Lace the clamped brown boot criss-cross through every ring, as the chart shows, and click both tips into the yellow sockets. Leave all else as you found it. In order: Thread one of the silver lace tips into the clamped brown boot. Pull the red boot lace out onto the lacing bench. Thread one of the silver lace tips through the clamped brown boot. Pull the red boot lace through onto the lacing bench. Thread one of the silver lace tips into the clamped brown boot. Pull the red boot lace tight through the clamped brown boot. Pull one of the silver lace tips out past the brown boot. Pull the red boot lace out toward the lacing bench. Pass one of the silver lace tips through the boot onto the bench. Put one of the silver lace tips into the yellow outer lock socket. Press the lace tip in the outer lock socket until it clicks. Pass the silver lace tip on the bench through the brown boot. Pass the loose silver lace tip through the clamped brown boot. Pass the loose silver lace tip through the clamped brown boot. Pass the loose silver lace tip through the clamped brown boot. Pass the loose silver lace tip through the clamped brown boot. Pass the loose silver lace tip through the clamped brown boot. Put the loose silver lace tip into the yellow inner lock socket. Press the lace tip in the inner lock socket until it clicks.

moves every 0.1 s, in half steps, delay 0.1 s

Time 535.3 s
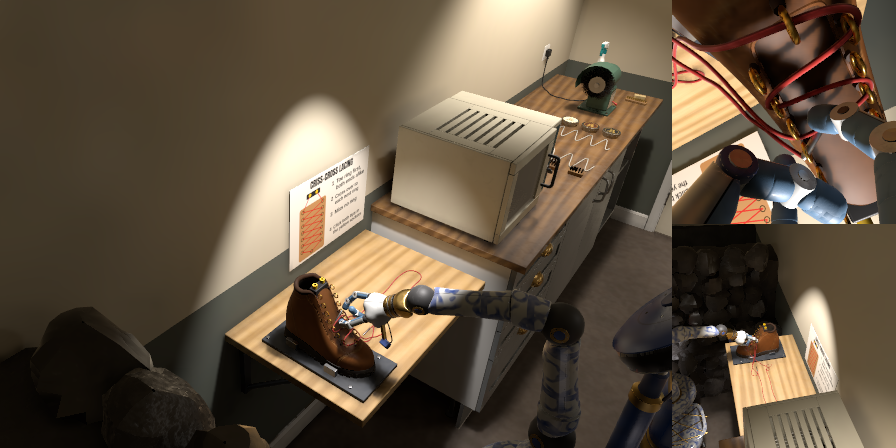C533 R519774556431561539430430487038t500528603i523513647m477513647e635722501

R516486488
R518484488498502500500
R514486491493510504500
R505492495488518509500
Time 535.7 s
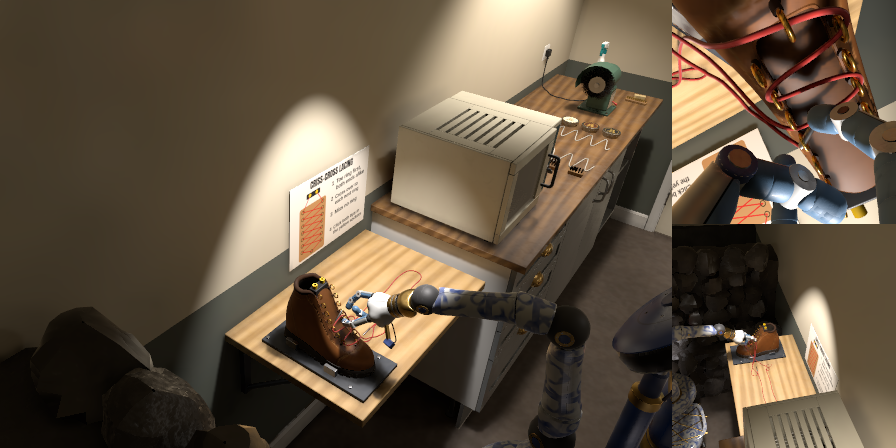C533 R521771554431561539430429487038t500528603i523513647m477513647e638721497

R499496496479528515500
R497496497470538519500
R493496497463550527500
R491494498458558532500
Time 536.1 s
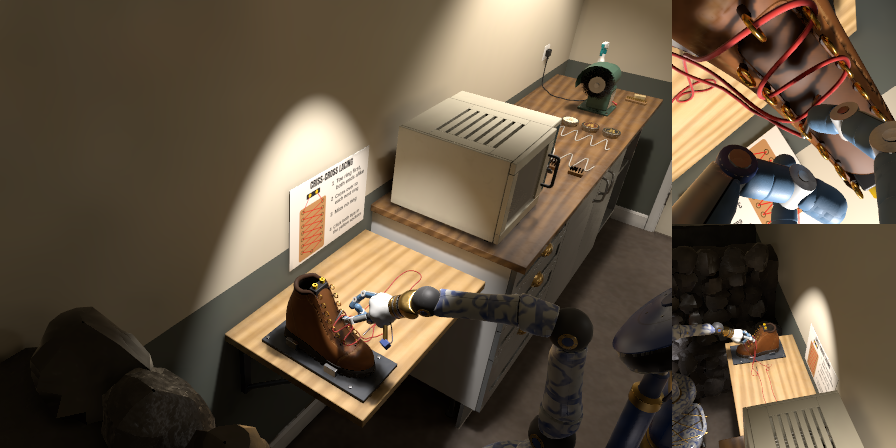C533 R522770553433561543437423511038t500528603i523513647m477513647e638721496

R491494496455564537500
R491494496454566541500
R491494496455566545500
R491494498456566547500
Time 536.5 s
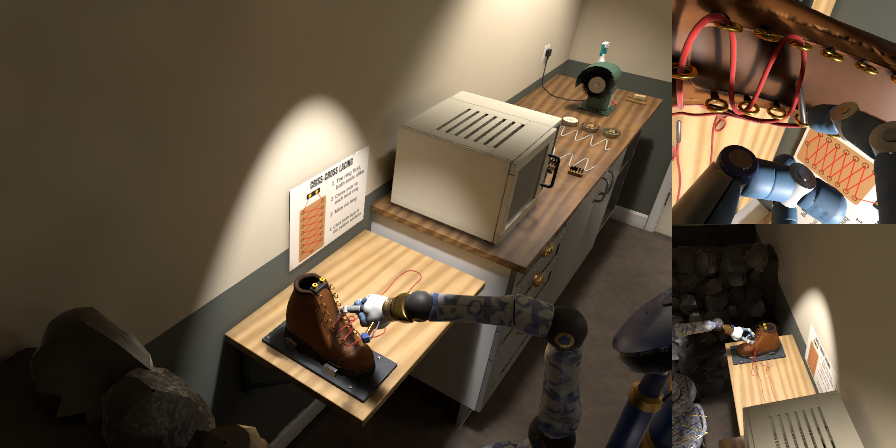C533 R520769553439560552472422556038t500528603i523513647m477513647e636721497

R491494498458566549500
R491494496460564550500
R493494496465560551500
R493496497468556548500
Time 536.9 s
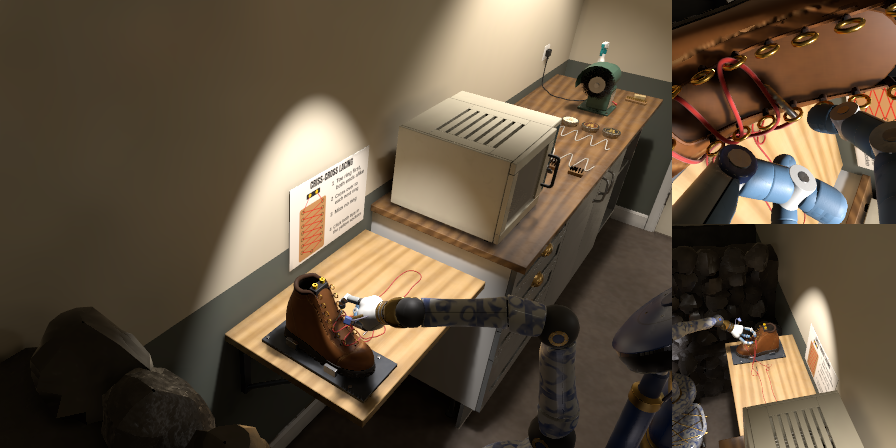C533 R519768552446558561528444578038t500528603i523513647m477513647e632722499

R493496497475546543500e484504512
R495496497480536536500
R498498499487526524500
R498498499493516514500
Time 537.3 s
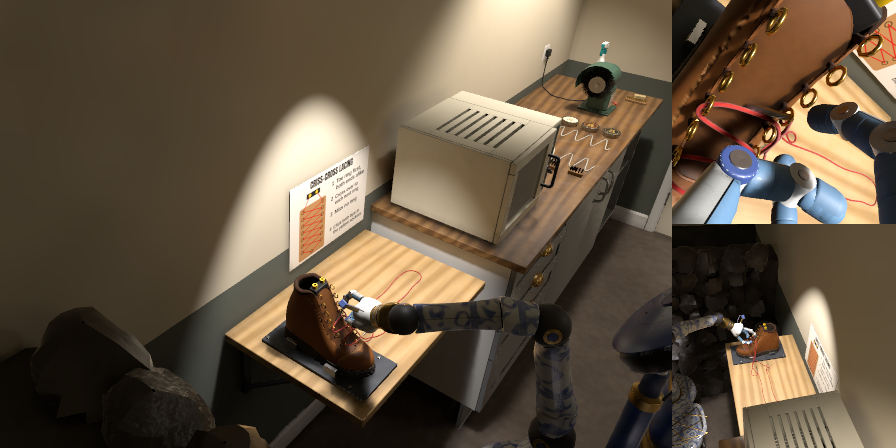C533 R517767552450555567566473570038t500528603i523513647m477513647e629723501

R498500500496506507500
hold
R502500500500500500500
R500500500
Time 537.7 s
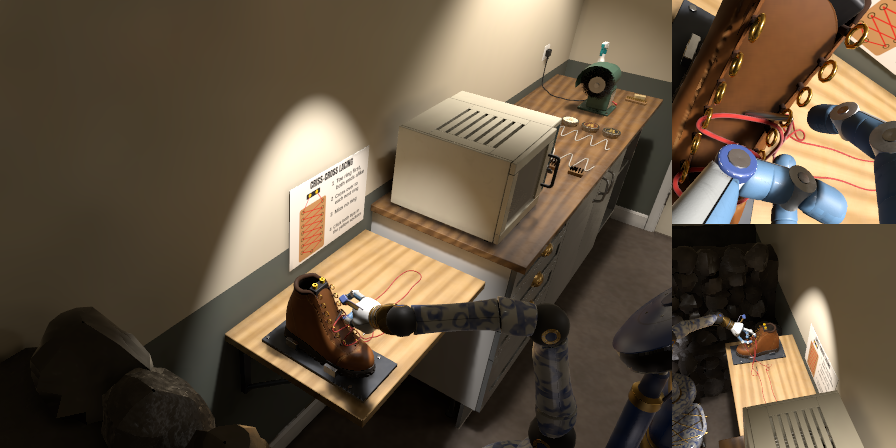C533 R517767552451554568572481566038t500528603i523513647m477513647e628723501

hold
Ri494496500m505497501
Ri494497501
Ri494497500m506496500
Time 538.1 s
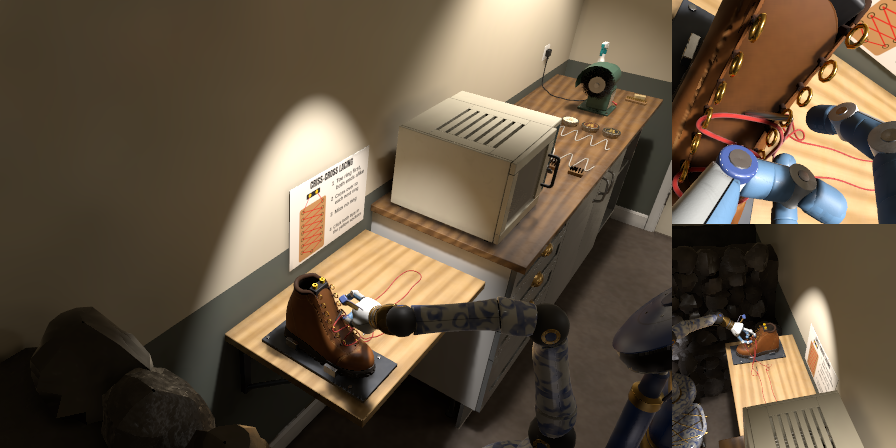C533 R517767552452554569572480566035t500528603i521512647m479512647e628723501

Ri494496499m507496499
Ri495497499m505497499
hold
hold
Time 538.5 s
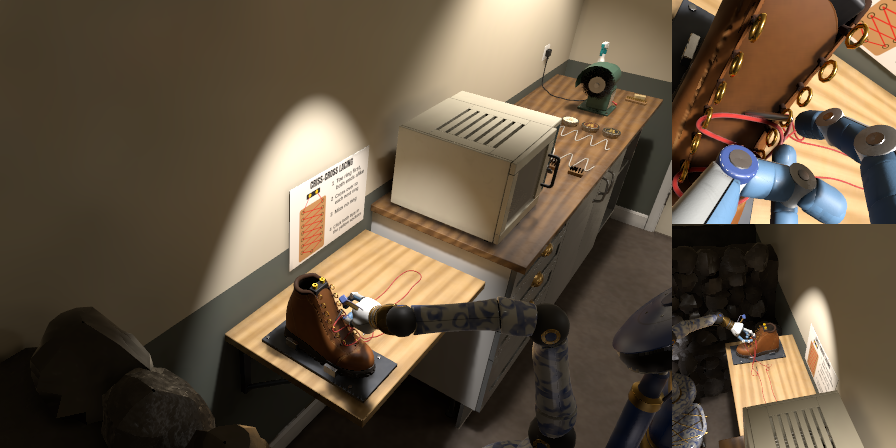C533 R517767552452554569572480566025t500528603i514508647m486508647e628723501

hold
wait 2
R498498499502504500500
R491496496504510499500
R479494490510520500500
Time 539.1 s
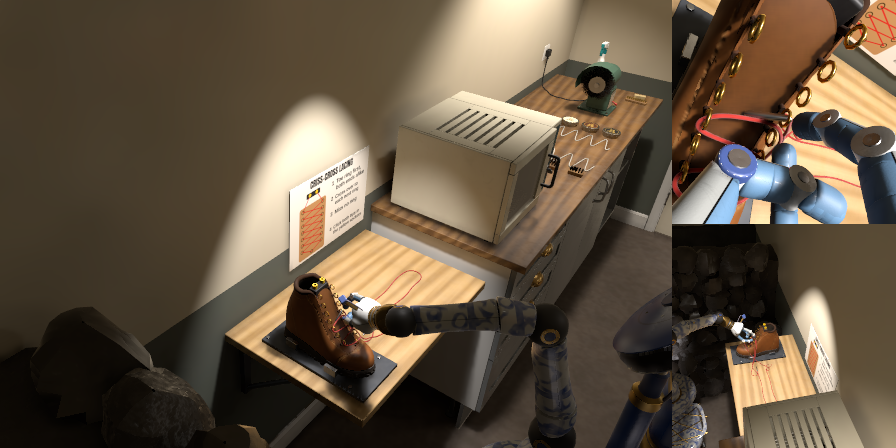C533 R517766552453554570573479565023t500528603i513508647m487508647e627723501

R472494486514528499500
R472494484516528500500
R474494487515526503500
R476500495511518502500
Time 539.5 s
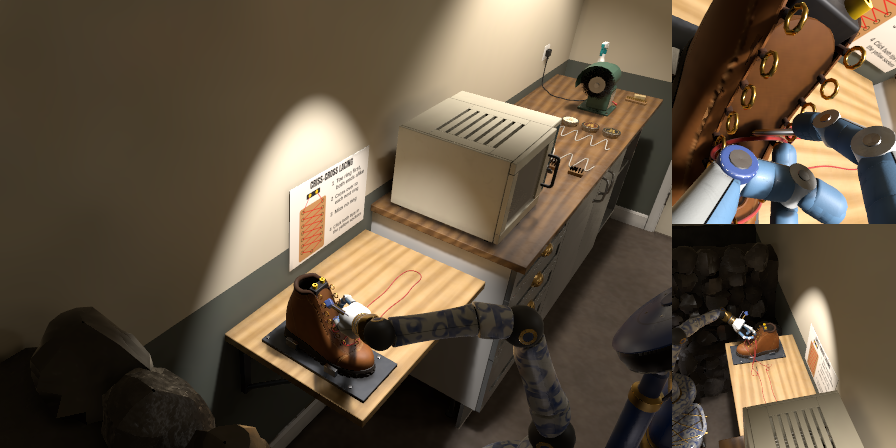C533 R512765549467547582583474549023t500528603i513508647m487508647e615728504

R476510503508510500500
R487514505
R496518501
R505520497
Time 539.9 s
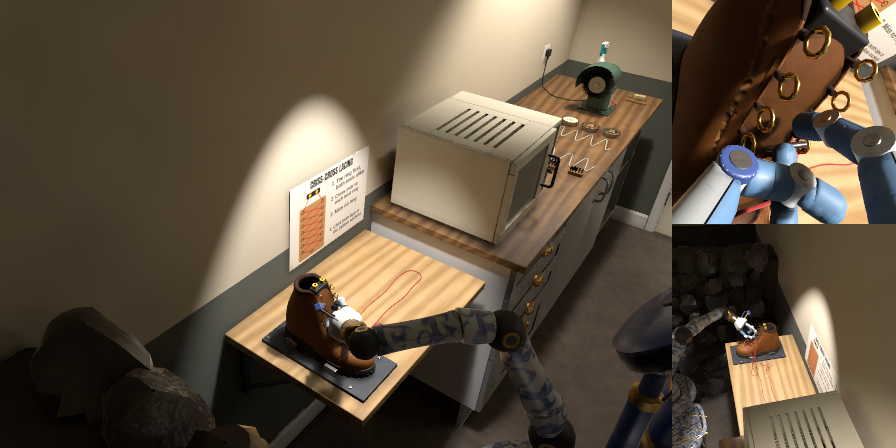C533 R509767550472543586587473542023t500528603i513508647m487508647e606732505

R509520494
R512518497
R511514502
R510508506
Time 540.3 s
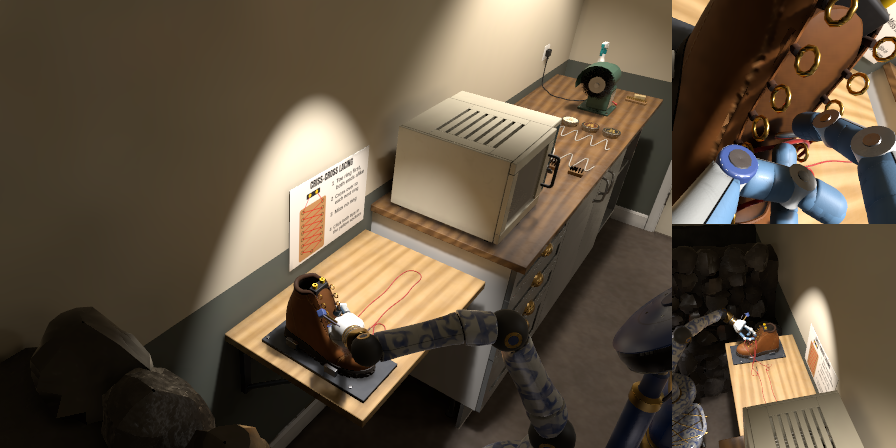C533 R510771549472543586587473542023t500528603i513508647m487508647e607731504

R506504509
R504500507
R501500504
hold
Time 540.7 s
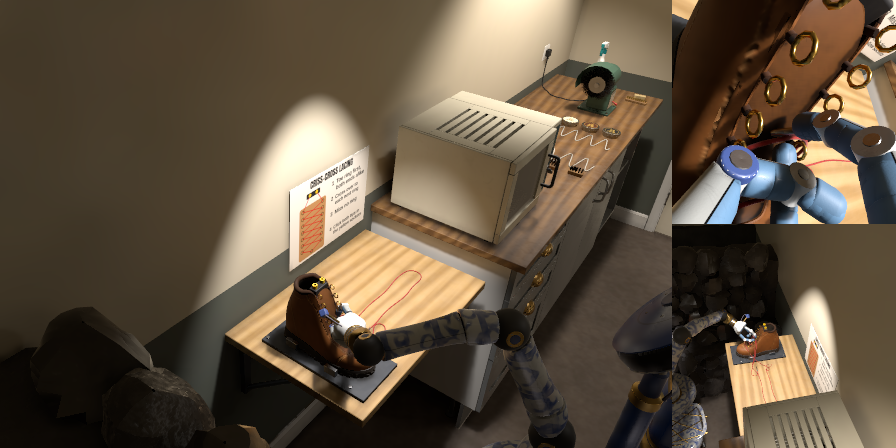C533 R511772550472543586587473542023t500528603i513508647m487508647e608731505

hold
R500496502
R503492503498498500500
R501490506
R499492506
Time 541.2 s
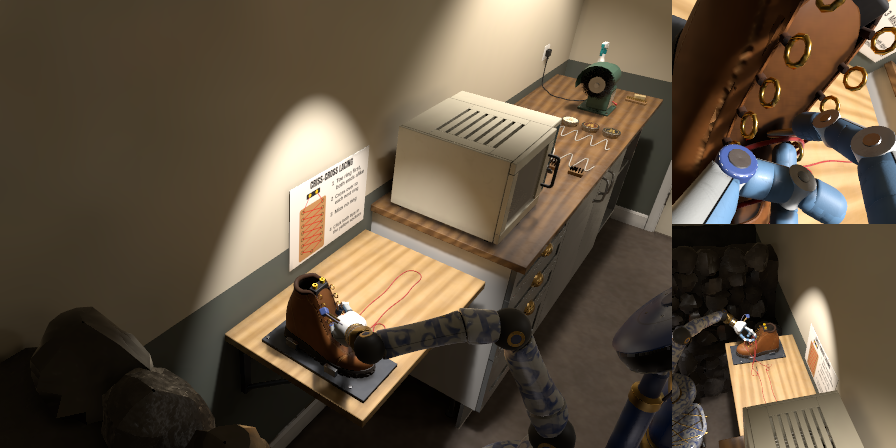C533 R512771551471544585586473543023t500528603i513508647m487508647e609731505

R496498507
R495498505
hold
R500500500
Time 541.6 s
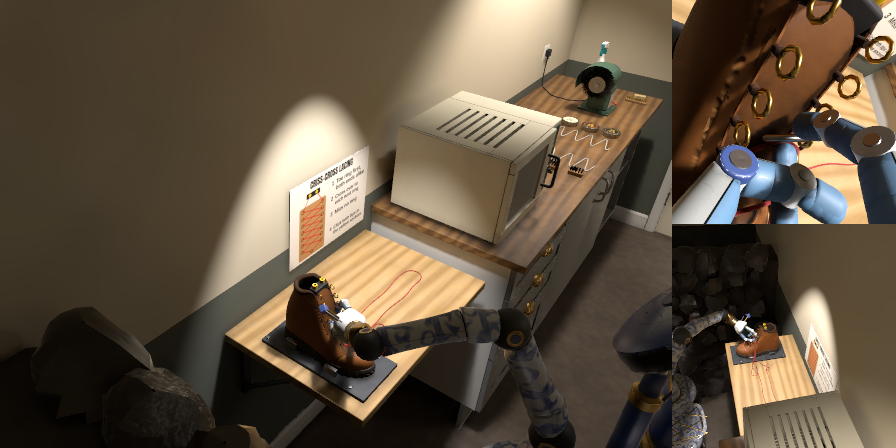C533 R511770552471544585586473543023t500528603i513508647m487508647e609731505

hold
hold
hold
R500500502499500496500
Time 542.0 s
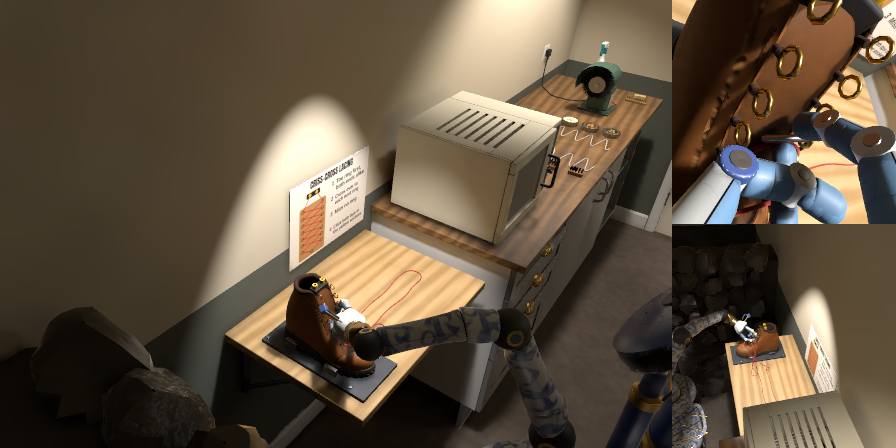C533 R511770552471544585586473543023t500528603i513508647m487508647e609731505

R499500504
R499500504497502497500
R500500502497502497500
R500502502
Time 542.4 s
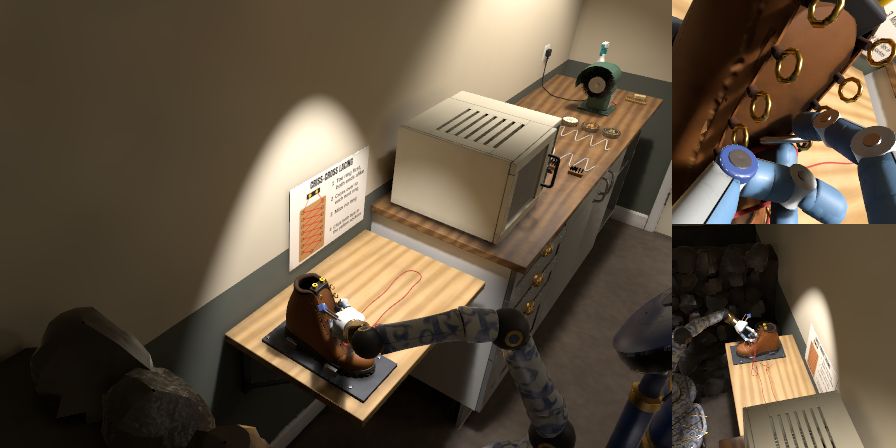C533 R511770553473546585586472543023t500528603i513508647m487508647e608731505

hold
R500502502
hold
hold
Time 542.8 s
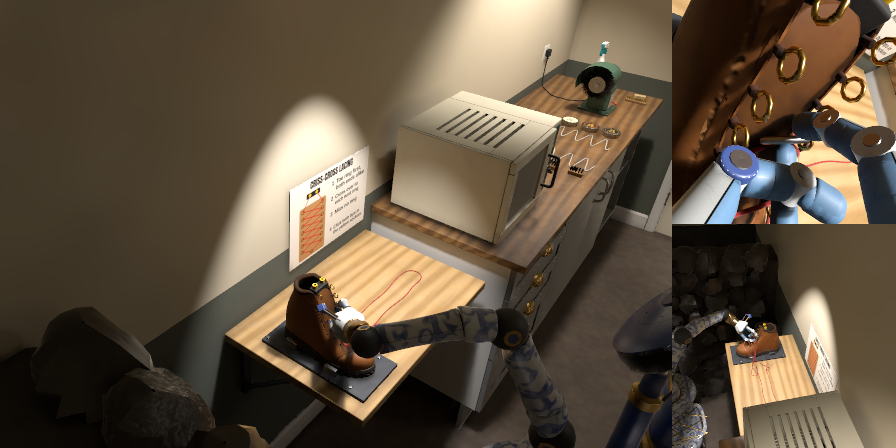C533 R511771553473546585586471543023t500528603i513508647m487508647e608731506

hold
R498500500502500501500
R498500500503500503500
R498500500503500505500i501500500
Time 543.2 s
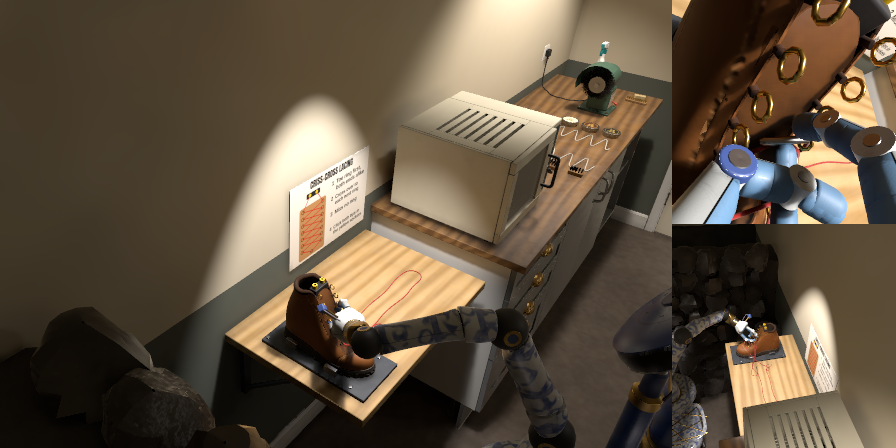C533 R511771553473545585586471542023t500528603i513508647m487508647e608731506

R498500500504500507500
Ri502499500
hold
R500500500i501500500m500499500
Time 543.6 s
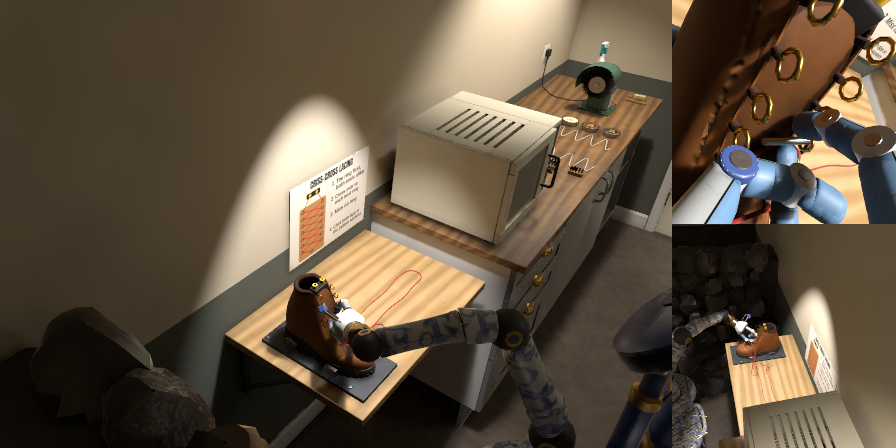C533 R510771553472542586587474542024t500528603i514508647m486508647e608731505

Ri500500501m501498500
hold
Ri499500500
Ri498500499m500498499
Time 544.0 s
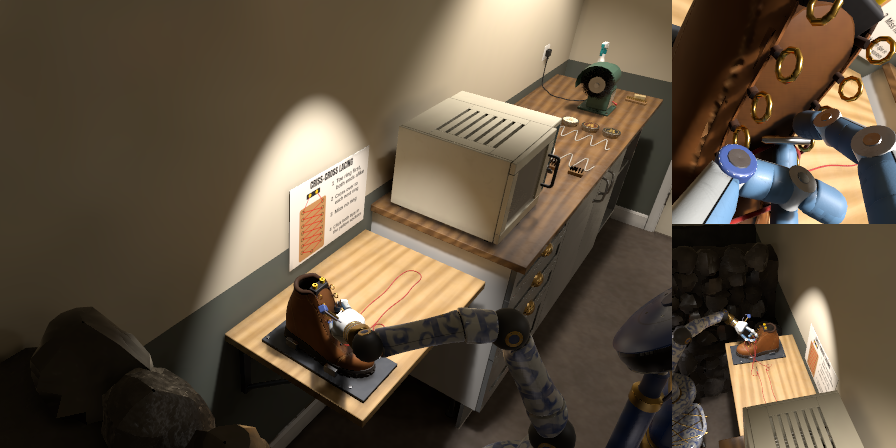C533 R511771553472542586587474542024t500528603i514508647m487508647e608731505

hold
hold
R500502500i501500500m499499499
R502502500i501500500m499500499
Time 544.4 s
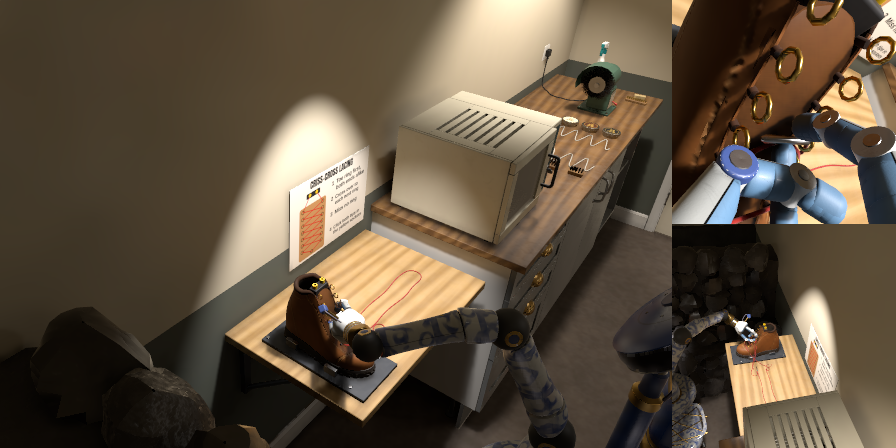C533 R511771553472542586587474542022t500528603i513508646m487507646e608731505

Rm498500500
Rm499501501
hold
Rt500500499m501501501
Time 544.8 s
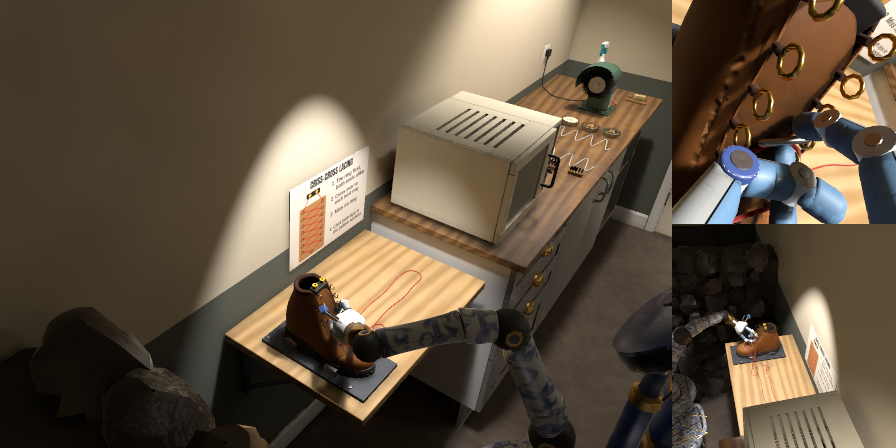C533 R511771553472542586587474542024t500528603i513508646m486507646e608731505

Rt500500498
Ri497498500m504498500
hold
Rt500500501
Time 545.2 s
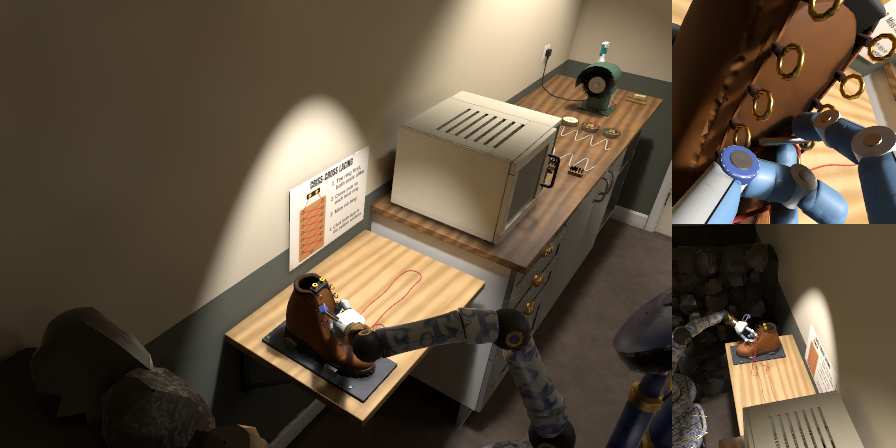C533 R511771553472542586587474542022t500528601i513507646m487508647e608731505

Rm504497499
Rm505496499
Rm505496499
Rt500500498m505496499
